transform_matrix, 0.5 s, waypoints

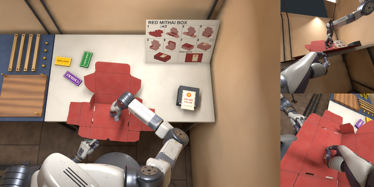R 413 -82 833, -26 -30 -92, 30 88 -37, 0, tips 33 78 95, 34 106 122, 5 40 64, -10 37 58, -22 38 54. L 264 62 731, 50 -69 -52, -63 12 -77, 0, tips 32 -78 95, 29 -110 121, 6 -40 64, -10 -38 59, -22 -38 55. Base. Camera 131 -194 2188, 29 0 -96, 0 -100 0
right matrix: -0.916 0.302 -0.263 0.413 0.375 0.877 -0.300 -0.082 0.140 -0.373 -0.917 0.833; gripper: 0.000; thumb: 0.033 0.078 0.095; index: 0.034 0.106 0.122; middle: 0.005 0.040 0.064; ring: -0.010 0.037 0.058; little: -0.022 0.038 0.054
left matrix: -0.593 -0.630 0.502 0.264 -0.713 0.122 -0.690 0.062 0.374 -0.767 -0.522 0.731; gripper: 0.000; thumb: 0.032 -0.078 0.095; index: 0.029 -0.110 0.121; middle: 0.006 -0.040 0.064; ring: -0.010 -0.038 0.059; little: -0.022 -0.038 0.055
base: 0.000 0.000 0.000

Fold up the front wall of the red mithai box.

right matrix: -0.913 0.309 -0.265 0.417 0.388 0.859 -0.335 -0.089 0.124 -0.409 -0.904 0.815; index: 0.025 0.113 0.120; little: -0.022 0.037 0.054
left matrix: -0.599 -0.628 0.496 0.264 -0.705 0.121 -0.699 0.061 0.379 -0.769 -0.515 0.736; middle: 0.006 -0.041 0.064; ring: -0.010 -0.038 0.058; little: -0.022 -0.037 0.055
